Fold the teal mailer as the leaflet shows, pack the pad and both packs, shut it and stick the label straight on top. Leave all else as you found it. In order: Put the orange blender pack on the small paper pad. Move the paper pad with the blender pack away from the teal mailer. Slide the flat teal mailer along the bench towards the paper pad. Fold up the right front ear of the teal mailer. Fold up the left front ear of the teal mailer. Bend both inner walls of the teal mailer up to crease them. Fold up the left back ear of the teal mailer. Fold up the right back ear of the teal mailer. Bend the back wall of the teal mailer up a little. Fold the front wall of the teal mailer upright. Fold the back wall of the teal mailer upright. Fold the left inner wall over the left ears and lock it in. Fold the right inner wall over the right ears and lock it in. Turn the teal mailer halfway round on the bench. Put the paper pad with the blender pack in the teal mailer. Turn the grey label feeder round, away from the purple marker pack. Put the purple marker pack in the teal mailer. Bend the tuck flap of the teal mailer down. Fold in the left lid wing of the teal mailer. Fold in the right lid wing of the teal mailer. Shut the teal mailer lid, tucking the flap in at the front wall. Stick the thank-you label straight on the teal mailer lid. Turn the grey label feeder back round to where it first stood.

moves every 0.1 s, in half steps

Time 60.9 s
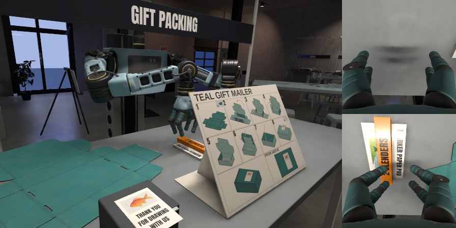C515 R513570440502600498426500433042t519471630i519529631m481529631r481471631e438532436 L563568485500600500423500436112t519566631i519434631m481434631r481566631e569538557

R368472487500488500500t500502500i500498500m500498500r500501500e377478467 L419502405e482454409
R367470486500488500500t500503500i500495499m500495499r500504500e375474476 L419502405e467470404
R368472487498488501500t500500501i500501501m500501501r500499501e376478487 L419502405e454484403
R370472486499488503500 L418502403e443490401
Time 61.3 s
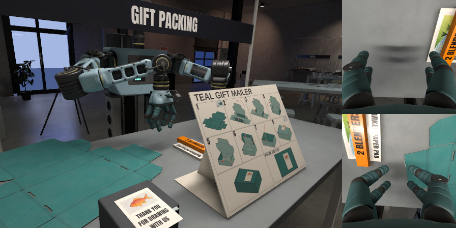C515 R494566438503600497430500428036t519473631i519525630m481525630r481474630e416528431 L551569471500600501423501436112t519566631i519434631m481434631r481566631e564531541

R371472488498488501500 L418502403e435488404
R371470488498486501500i500501500m500501500 L417504406
R374472488498488501500 L421502408
R382472490501488502500 L426502415497502499500
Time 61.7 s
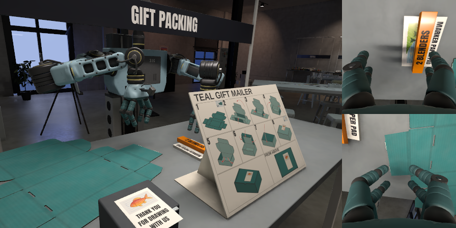C515 R470561435504600496437499422038t519472631i519527631m481527631r481473631e394524434 L536570452500600501423501436112t519566631i519434631m481434631r481566631e553529525

R405478492501492502500 L440502432
R433484494501492502500 L456502453
R463490499 L478502474
L491500490
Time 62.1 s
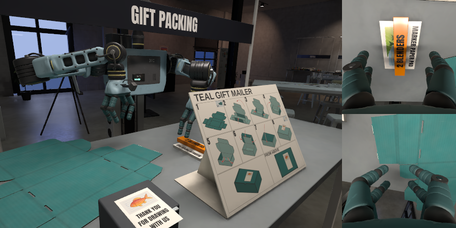C515 R456558434504600496441499420039t519472631i519527631m481527631r481473631e380520440 L527570442500600501423501436112t519566631i519434631m481434631r481566631e542526516

R497498502498500501500
hold
hold
hold
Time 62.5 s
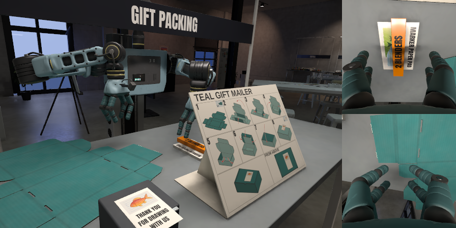C515 R456558434503600496441499420039t519472631i519527631m481527631r481473631e379519440 L527570441500600500423500436112t519566631i519434631m481434631r481566631e542526516

hold
hold
L501498504
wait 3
L502512503
L502528503
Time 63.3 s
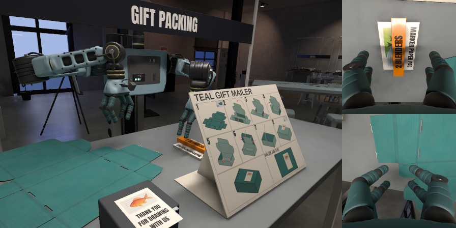C515 R456558434503600496441499420039t519472631i519527631m481527631r481473631e380519440 L527571441500600500423500437112t519566631i519434631m481434631r481566631e542527516

L504552502
L504570502
L504574502
L504568502
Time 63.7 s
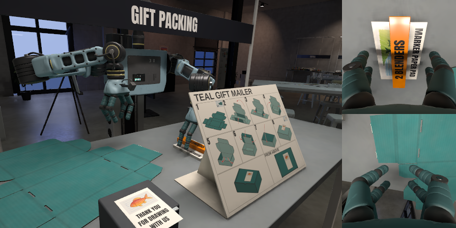C515 R456558434503600496441499420039t519472631i519527631m481527631r481473631e380520440 L527581441500600500423500436112t519566631i519434631m481434631r481566631e541531517

L502548503
L501530502
L501514504
hold
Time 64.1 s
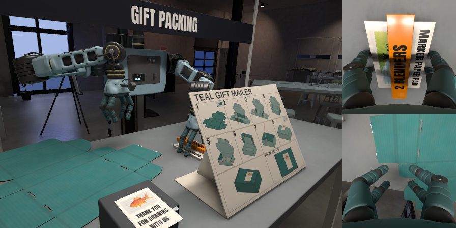C515 R456558434503600496441499420039t519472631i519527631m481527631r481473631e380519440 L528588441500600500423500437112t519566631i519434631m481434631r481566631e540534517

L499500503
hold
Lt500494500i500506500m500506500r500494500
Lt500488500i500512500m500512500r500488500
Lt500488500i500512500m500512500r500488500
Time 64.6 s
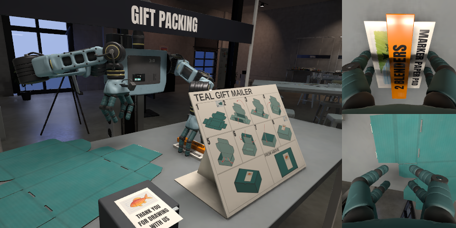C515 R456558434503600496441499420039t519472631i519527631m481527631r481473631e380520440 L528588441500600500423500437106t519561631i519439631m481438631r481562631e540534517

Lt500492500i500511500m500511500r500488500
Lt500494502i500511503m500511503r500491503
Lt500486503i500524504m500524504r500478504
Lt500478503i500535503m500535503r500466503
hold
Lm500533502
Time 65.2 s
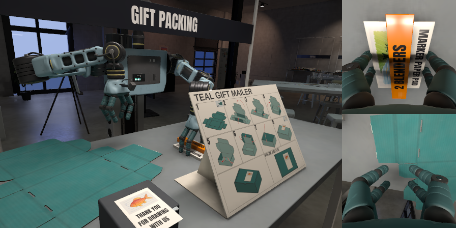C515 R456558434503600496441499420039t519472631i519527631m481527631r481473631e380519440 L528588441500600500423500436099t519558631i519442631m481442631r481558631e540534517

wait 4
L501496504
L501490504
L499480503e503484498
L501468502
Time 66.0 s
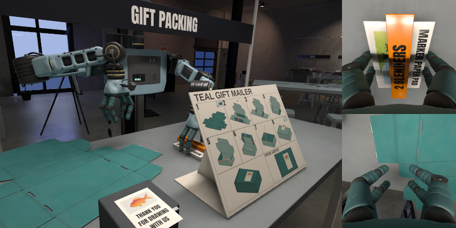C515 R456558433503600496441499420039t519472631i519527631m481527631r481473631e380519440 L528586441500600500423500436099t519558631i519442631m481442631r481558632e540534517

L501460502
R499498503 L499462503
L499472503
hold
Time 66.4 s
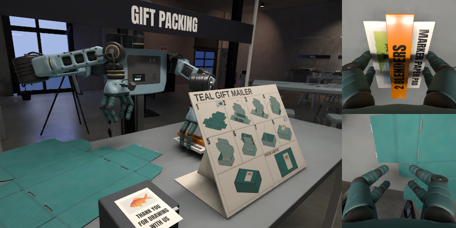C515 R456558434503600496441499420039t519472631i519527631m481527631r481473631e379519440 L528581441500600500423500436099t519557631i519442631m481442631r481558632e541531517

hold
hold
L510498518
L522498533
L546498561
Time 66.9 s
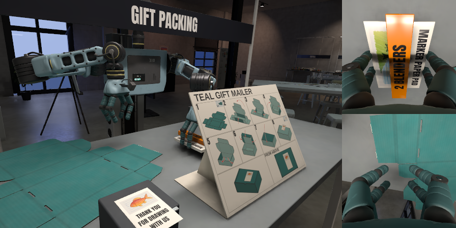C515 R456558433503600496441499420039t519472631i519527631m481527631r481473631e379519440 L529581443500600500423500437099t519558631i519442631m481442631r481558632e544531519

L566498583
L580498601
R501498504500500500500 L587500611e583518601
R499498503 L587500615e577508607
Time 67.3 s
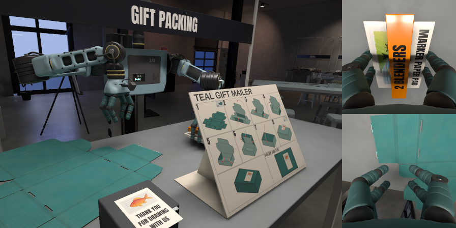C515 R456558434503600496441499420039t519472631i519527631m481527631r481473631e379519440 L541581458500600499423500437099t519558631i519442631m481442631r481558632e557536533

L590500616
L590498616
L590498616
L590500616
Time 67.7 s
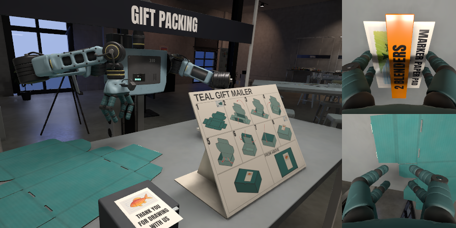C515 R456558434504600496441499420039t519472631i519527631m481527631r481473631e379519440 L554581475500600499423500437099t519557631i519442631m481442631r481558632e568536553

L590500616
L590500616e522478615
L590500616e514472614
L590498616e506468609
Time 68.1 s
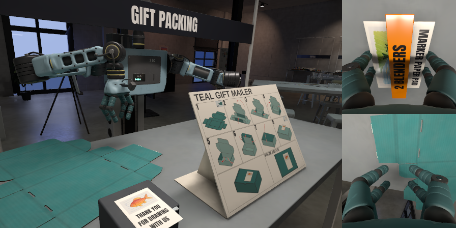C515 R456557434503600496441499420039t519472631i519527631m481527631r481473631e379519440 L571581497500600499423500437099t519557631i519442631m481442631r481558632e573533574

L589498614e498468605
L587500615e492466599
L589498614e487464591
L587498615e482464584
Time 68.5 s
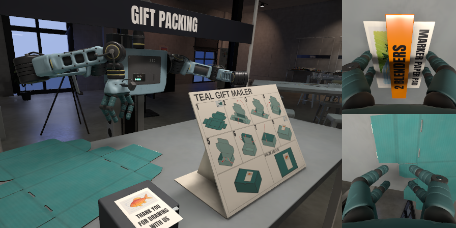C515 R456558434503600496441499420039t519472631i519527631m481527631r481473631e379519440 L585582514500600499423499437099t519557631i519442631m481442631r481558632e571527592

L588498612e480462574
L586500613
L587500611
L576506603
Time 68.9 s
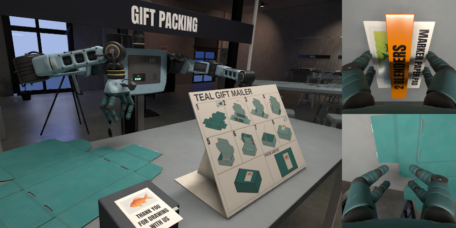C515 R456557434503600496441499420039t519472631i519527631m481527631r481473631e379519440 L600582533500600499423499437099t519557631i519442631m481442631r481558632e568521604

L566512588
L547524562
L528530539
L511528517
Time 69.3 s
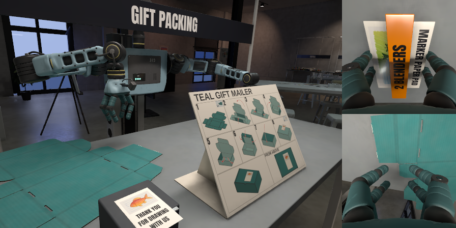C515 R456557434503600496441499420039t519472631i519527631m481527631r481473631e379519440 L611586548499600499423499437099t519557631i519442631m481442631r481558632e566519608

L502520506t500483503i500525503m500525503r500476503
Lt500494501i500508502m500508502r500492502
Lt500501500i500499500m500499500r500501500
Lt500504500i500497500m500497500r500503500
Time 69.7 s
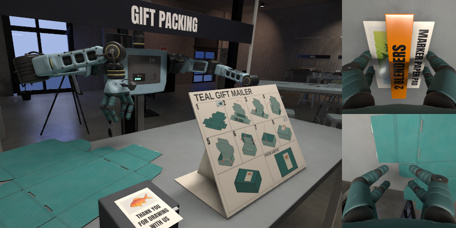C515 R456557434503600496441499420039t519472631i519527631m481527631r481473631e379519440 L612588548500600500423500437101t519558631i519441631m481441631r481558632e566519608

Lt500505500i500496500m500496500r500505500
Lt500507500i500494500m500494500r500507500
Lt500506500m500494500r500507500
Li500495500r500506499
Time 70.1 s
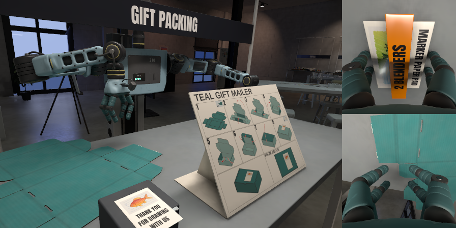C515 R456557434503600496441499420039t519472631i519527631m481527631r481473631e379519440 L612588548500600500423500436112t519566631i519435631m481435631r481565632e566519608

Lt500499500m500497500
hold
Lm500499499
Li500500499
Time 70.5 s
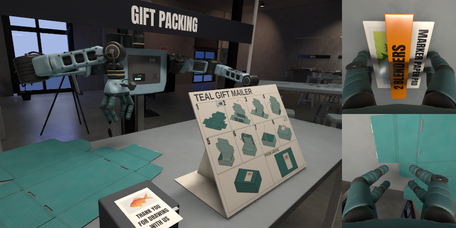C515 R456557434503600496441499420039t519472631i519527631m481527631r481473631e379519440 L612588548500600500423500436112t519565631i519432631m481432631r481568631e566519608

Li500501499m500500499r500499500
Lr500498500
L498498501i500502500m500501500
L498486501m500502500r500498500
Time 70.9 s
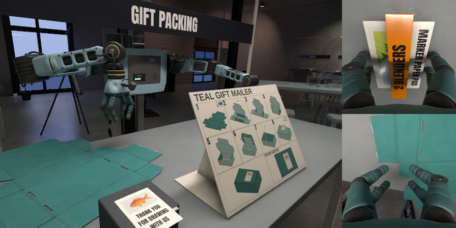C515 R456557434503600496441499420039t519472631i519527631m481527631r481473631e379519440 L612588548500600500423500436112t519565631i519433630m481433631r481567631e566519608

L498468501r500498500
L498442501
L498424501
L498426501
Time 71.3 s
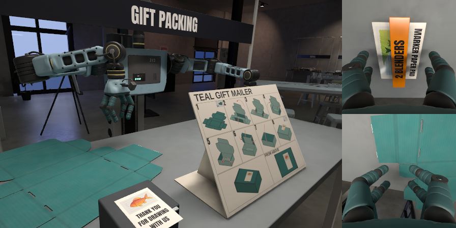C515 R456557434503600496441499420039t519472631i519527631m481527631r481473631e379519440 L612580548500600500423500436112t519565631i519434631m481434631r481565631e565517609

L498442497500504500500t500494500i500507500m500507500r500493500
L493466483504516499500t500488500i500513500m500513500r500487500
L485484464507534496500t500488500i500512500m500513500r500488500
L473496446505556489500t500489500i500512500m500512500r500488500
